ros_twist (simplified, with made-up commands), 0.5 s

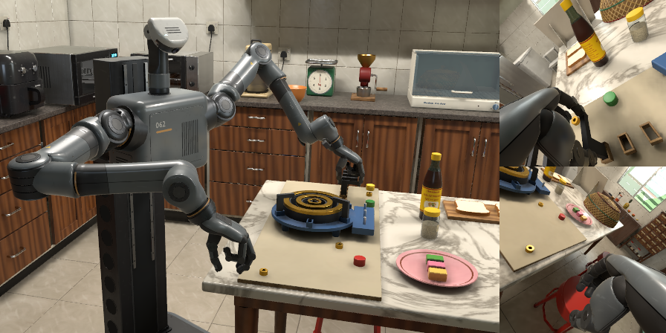R 564 -250 123, 0 0 -100, 71 70 0, 30, tips 17 23 123, 26 70 125, 6 70 124, -13 40 66. L 400 581 78, 0 0 -100, -80 -60 0, 30, tips 14 -15 124, 26 -79 125, 6 -44 69, -13 -40 61. Base. Camera 1270 -1042 681, -61 74 -29, 77 64 2

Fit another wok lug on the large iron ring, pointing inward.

right_twist: {linear: {x: 0.000, y: 0.000, z: 0.000}, angular: {x: 0.00, y: 0.00, z: 0.00}}
right_gripper: {position: 0.031}
right_thumb: {thumb_x: 0.000, thumb_y: 0.000, thumb_z: 0.000}
right_index: {index_x: 0.000, index_y: 0.000, index_z: 0.000}
right_middle: {middle_x: 0.000, middle_y: 0.000, middle_z: 0.000}
right_ring: {ring_x: 0.000, ring_y: 0.000, ring_z: 0.000}
left_twist: {linear: {x: 0.000, y: 0.000, z: 0.015}, angular: {x: 0.00, y: 0.00, z: 0.00}}
left_gripper: {position: 0.015}
left_thumb: {thumb_x: 0.002, thumb_y: 0.004, thumb_z: 0.002}
left_index: {index_x: 0.000, index_y: -0.005, index_z: 0.002}
left_middle: {middle_x: 0.000, middle_y: 0.000, middle_z: -0.006}
left_ring: {ring_x: 0.000, ring_y: -0.002, ring_z: -0.003}
cmd_vel: {linear: {x: 0.000, y: 0.000}, angular: {z: 0.000}}
